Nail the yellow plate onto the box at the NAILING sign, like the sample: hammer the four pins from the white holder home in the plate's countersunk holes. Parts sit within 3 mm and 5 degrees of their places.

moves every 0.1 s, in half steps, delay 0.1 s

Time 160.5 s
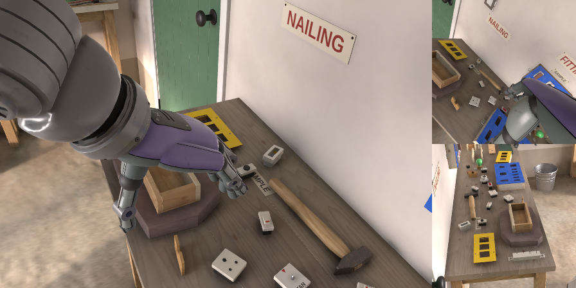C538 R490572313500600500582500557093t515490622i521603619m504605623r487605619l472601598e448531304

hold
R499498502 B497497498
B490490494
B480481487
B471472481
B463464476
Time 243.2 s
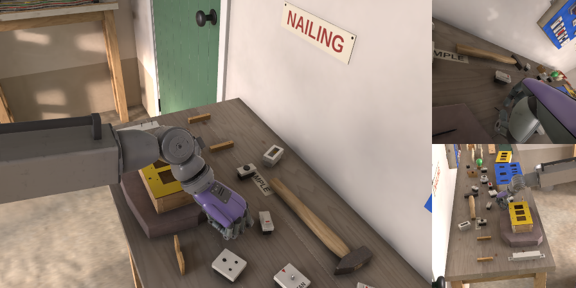C538 R510650364500600499593500464000t518536604i519560604m506536587r491531578l482532570e460596360

R498512499
hold
hold
hold
R498502499
R499504497
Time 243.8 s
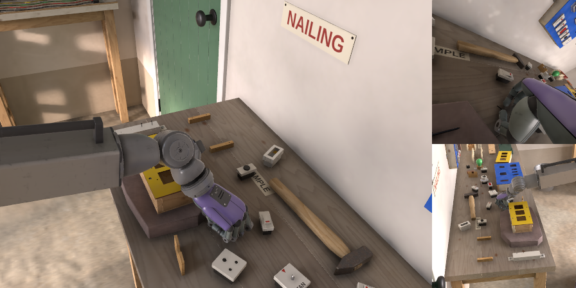C538 R510652364500600499593500464000t518536604i519560604m506536587r491531578l482532570e460598360

R499506497
R499504497
R498504499
hold
Ri499500501
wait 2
Ri499501501
Rt499499500
hold
Rt500499500i499501502
R498502499
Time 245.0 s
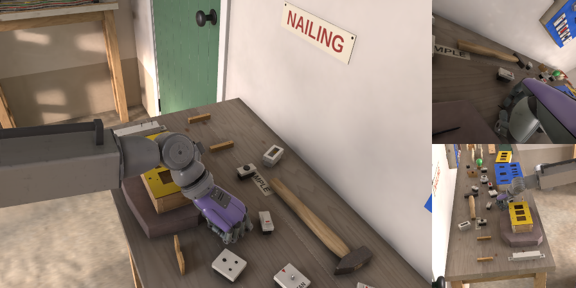C538 R510653364500600499593500464000t517535604i519559604m506536587r491531578l482532570e460599360

Ri499502502
hold
R498504499i499502502
hold
Rt500501500
Ri499502502
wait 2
Rt500502500i500500501
Rt500503499i500497499m500500499r500500499l501500500
Rt501506497i501494497m500499496r500499496l501500497
Rt501509495i502491495m500498496l502499496
Rt501506497i501495497m500498496r500499496
Rt500502500i500499500m501498496r500499496l502500496
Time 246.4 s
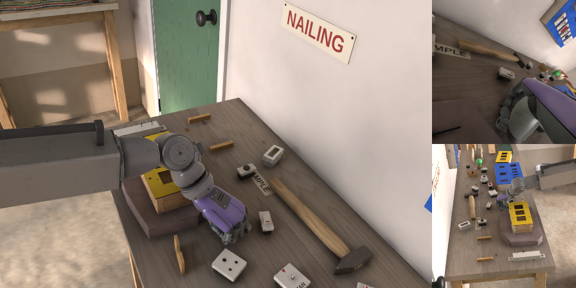C538 R510654364500600499593500464000t518542601i520554601m506535583r492530575l483531567e460599360

Rt499496502i499504503m500501503r500501503l500501502
R499502497t499496503m500501503r500501503
Rl500500502
Rt500497502i499504502m500501503r500501501l499501502
Ri499504503m500501502l499501502
Rt500496503i499505503l500501503
Rt500496503m500501501l500500502
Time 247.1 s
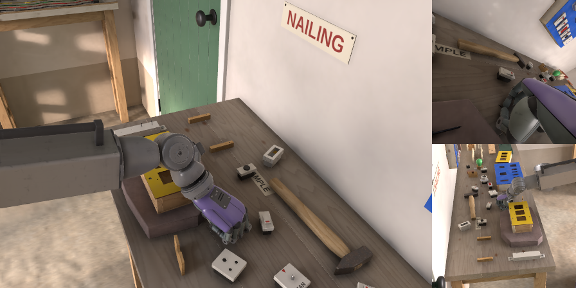C538 R510653364500600499593500464000t518540602i520556602m506535586r492532578l482533569e460599360

Rt500496503
Rt500496503i499505503
Rt499498502i499501502
Rt500503502i500497501
R498504499t500503501
Ri501496500
Rt500502501
R501504498
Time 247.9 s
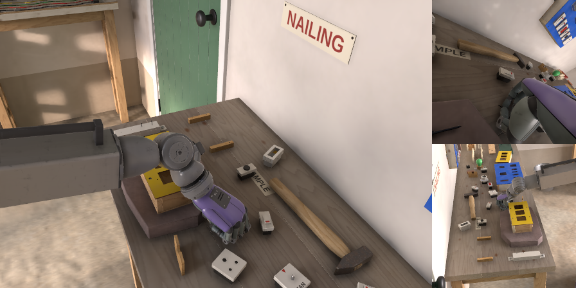C538 R510653364500600499593500464000t518541603i520554603m506536587r492532578l482532570e460599360

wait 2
Rt500502500
Rt500498500i500499499
Rt500500499i500497498m500500499r500499499l501500499
Rt501503498i501495497m500498496r500499496l501499496
Rt501505497i501494496l502499496
Rm500498496r500499496l502499496
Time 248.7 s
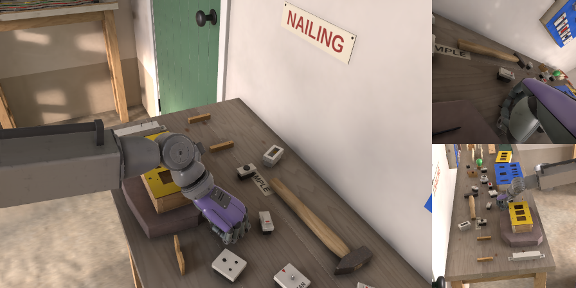C538 R510653364500600499593500464000t517541603i520552602m506536586r492531577l482532569e460599360

Rt501505498m500498496r500499496l502500496
R499504497i501495497m500498496r500499496l501499496
Rm500499496r500499496l501499496
Rm500499496r500499496l500499496
Rm500499496r500499496
Rm500499496r500499496l500500498
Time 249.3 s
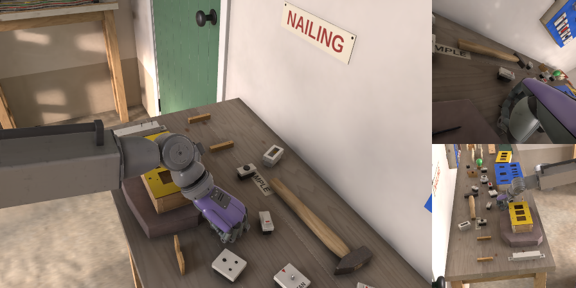C538 R510653364500600499593500464000t517542602i520551601m507532577r492529569l483530560e460599360

Rm500499496r500499496l501501498
hold
Rm500500497r500500496l500501499
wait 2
R499496497m500501498r499501498
R499494497
R498490499
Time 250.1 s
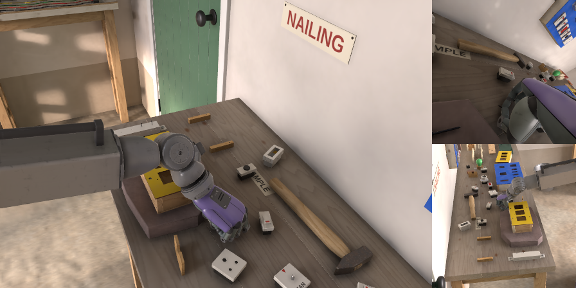C538 R510653364500600499593500464000t517542602i520551602m507532571r492529564l483531557e460599360

R498486499502500501500
R498482499
R501480498
R501482498
R499486497
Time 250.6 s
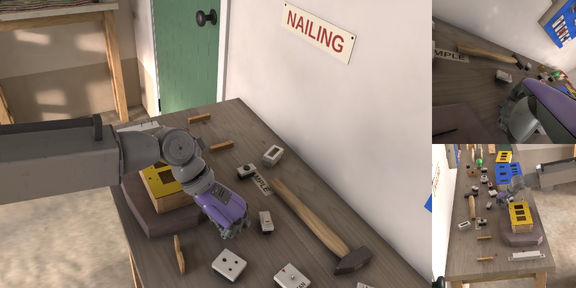C538 R510650364499600500593501464000t517542602i520551602m507533570r492529564l483531557e460596360

R498492499
R498496499
hold
Rt501505498r500500498l501500500
hold
hold
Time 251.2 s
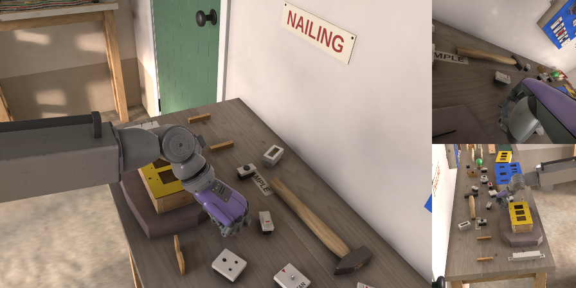C538 R510649364499600500593501464000t517542602i520551602m507533570r492529564l483531557e460595360

hold
Rt502508495i502492494
Rt502509495
hold
hold
Ri502494496m499501505
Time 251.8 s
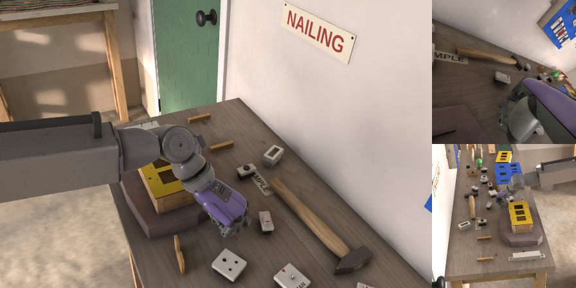C538 R510649364499600500593501464000t517543603i520551602m507533570r492529564l483531556e460595360

Rm499501506
Rm500501506
Rm500502506
Rm500502506
Ri501496497
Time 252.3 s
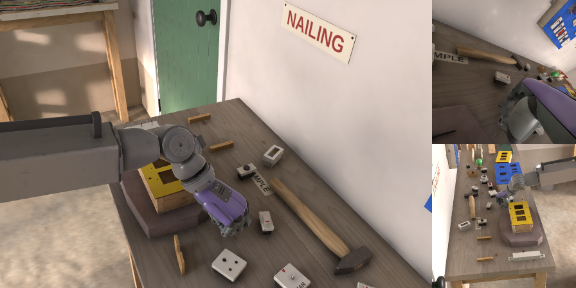C538 R510649364499600500593501464000t517543603i520552603m506534577r492529564l483531556e460595360

Rm500500504
hold
Rm500500503
Rm500500503
hold
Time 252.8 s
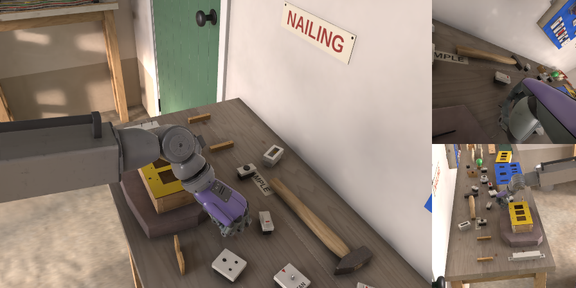C538 R510649364499600500593501464000t517543603i520553603m506535583r492529564l483531556e460595360

Ri501496498m500500503
hold
Rm500500503
R498490499m499500504
R498478499m499500504
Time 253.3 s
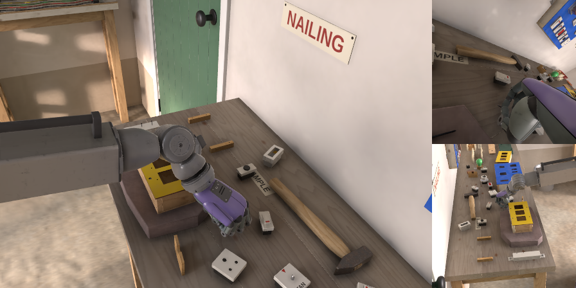C538 R510649364499600500593501464000t518544603i521553603m506535587r492529564l483531556e460595360

R499460497m500500504
R499464497i500495497m500500504
Rm500500504
R498496499m500501505
Rm500501505
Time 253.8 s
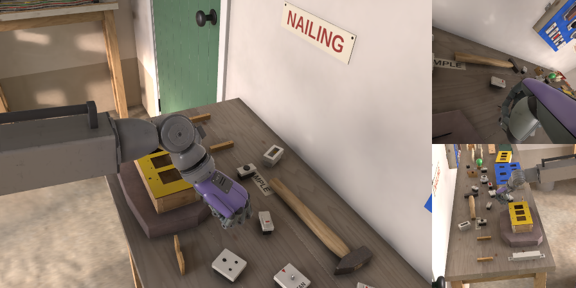C538 R510643364499600500593501464000t518544603i520554604m506534591r492529564l483531556e460590360

Rm500501505
Rm500502505
Rm500502505
Rm500502505
Rt499498500i500497498m500502493r499502514l499501514
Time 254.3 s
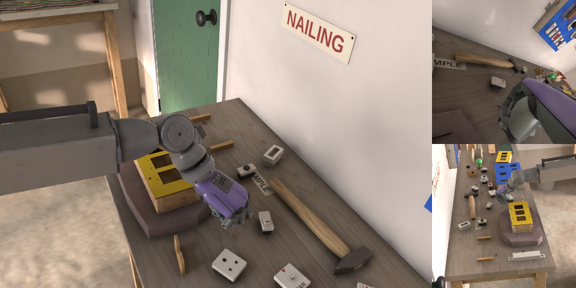C538 R510643364499600500593501464000t518544603i520554604m506534593r492529564l483531556e460590360

Rt500501498i501494496m501501492r499502511l500501512
Rt500505496i502492494m501499491r500501504l500500506
Rm501498495r500499496l501500496
Rm500498496r500499496l502500496
Rm500498496r500499496l502500496
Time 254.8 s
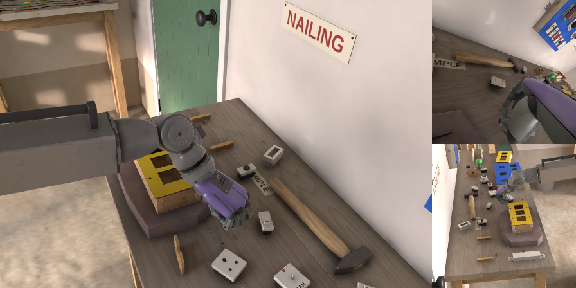C538 R510643364499600500593501464000t517542602i520552602m507533585r492530573l483531564e460590360

Rm500498495r500499496l501500496
Rm500498495r500499496
Rm500499495r500499496l500500497
Rt501503499i501497498m500499495r500500496l500500497
Rt501500500i500500499m500500497l500500499
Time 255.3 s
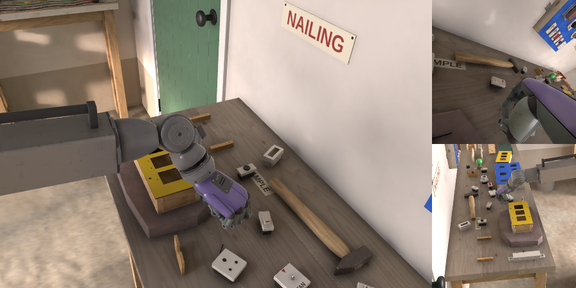C538 R510643364499600500593501464000t517542602i520551602m507531578r492528568l483531558e460590360

Rm500502499r500501499l500500503
Rr500501501l500500505
Rm500502502r500501502l500500505
Rr500501502l501500504
R499496497m500501502
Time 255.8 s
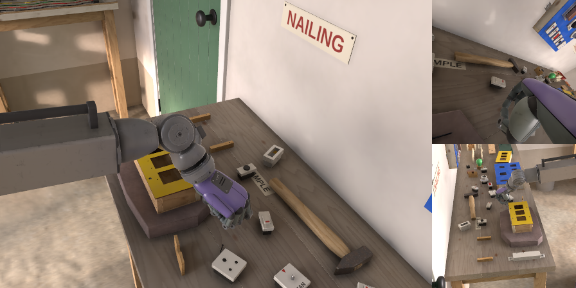C538 R510643364499600500593501464000t518541603i520553602m507533576r492529568l483531561e460590360

R499488497t500499500i501500500m500501503r499500502
R499474497t500497501i500504501m499502505r499500504l500501506
R498450499t500494502i499507502m499502506r499500506l500501505
R498426499i498507502m499503508r500500505
R498410499t500497500r500501503l500501502
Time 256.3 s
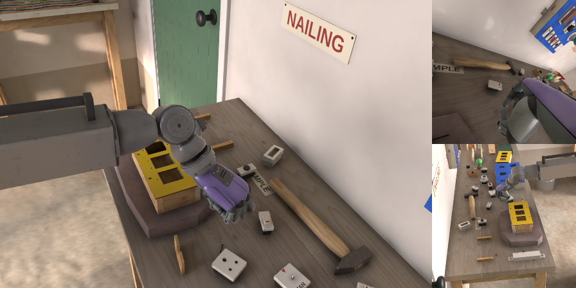C538 R510636364499600500593501464000t518537604i520558603m506535582r491530575l483531566e460586360

R498402499m500501503r500501502l500501502
R493402507496498499500m500500501l500501502
R485406519491494499500r500501501l500501504
R474424540482488498500l500500502
R463450557474482495500l500500502
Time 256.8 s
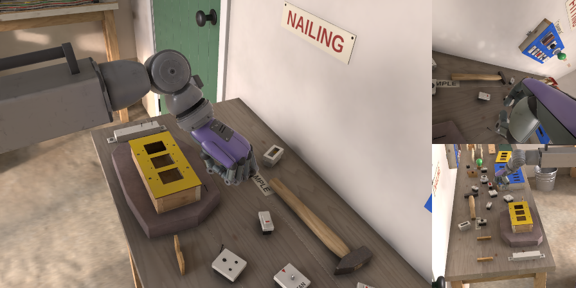C538 R508613366500600496594499466000t518535604i519561604m506536587r491531578l482532569e459567362

R453474567467480495500
R451490571467478495500l500500501
R450498572467478495500
R451502571467478495500
R451502571467480495500
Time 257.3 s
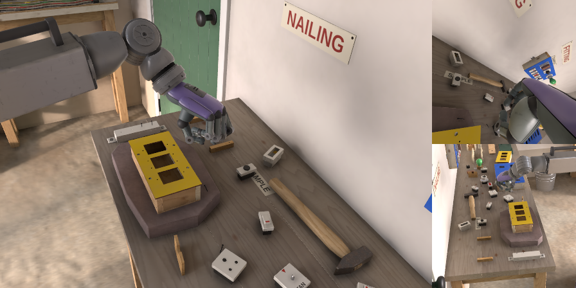C538 R497608383507595470598488486000t518535604i519561604m506536587r492532578l482532570e447564381

R451500571467478495500
R451500568467478495500
R449502570467478495500
R449502570467480495500
R451500568467480495500
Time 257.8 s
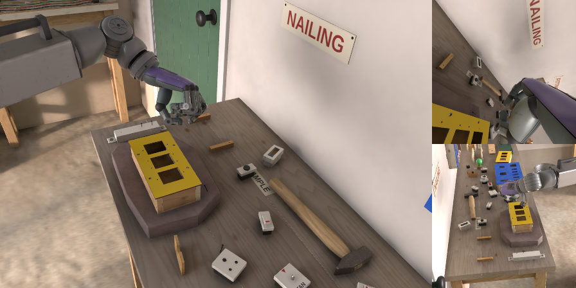C538 R486609400519582446598483508000t518535604i519561604m506536587r492532578l482532570e433570401

R451502568467478495500
R452502566469478496500
R452502566467478495500
R451502568467480495500
R449510570467480495500
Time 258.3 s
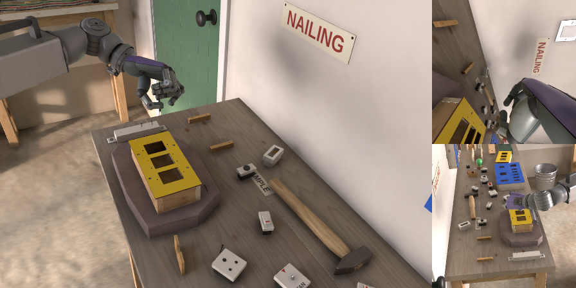C538 R474609417534563430594484531000t518535604i519561604m506536587r492532578l482532570e419577418

R449516570469478496500
R449532567472480496500
R450548565473482497500
R456562560478486497500
R459570555482488498500
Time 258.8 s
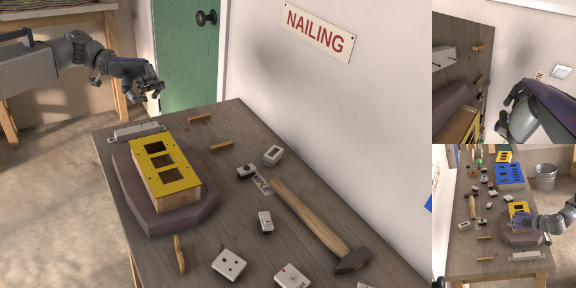C538 R462616434548542423587492549000t518535604i519561604m506536587r492532578l482532570e405589434

R463570550485490497500
R464566548487490498500
R473552537489492498500
R481536526493494500500
R491518511
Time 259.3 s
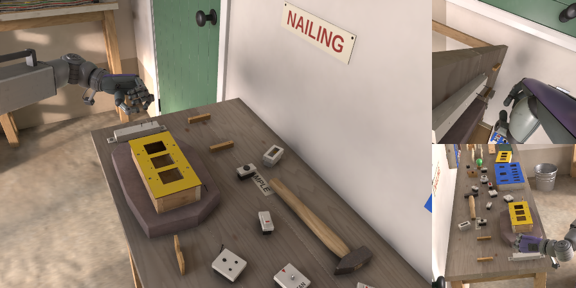C538 R454631446555531423582496557000t518535604i519561604m506536587r492532578l482532570e395607445

hold
R498498499500500500500
hold
hold
R499496497
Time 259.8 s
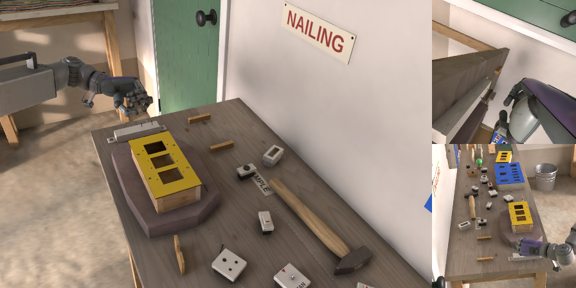C538 R453633448555531423582497557000t518535604i519561604m506536587r492532578l482532570e394609446

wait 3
R499506497
R499516497
R499528497
R499536497
R499534497
